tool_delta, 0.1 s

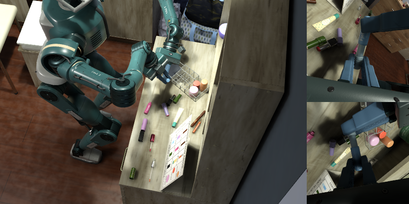R 68 1569 1059, 51 86 -9, 65 -31 69, 16. L 50 1617 1103, -29 50 -82, -88 -48 2, 16. Base. Camera 1722, 1 86 52, 100 -1 0

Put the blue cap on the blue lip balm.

R504500502500500500485 L505500501500500500485 B500500500
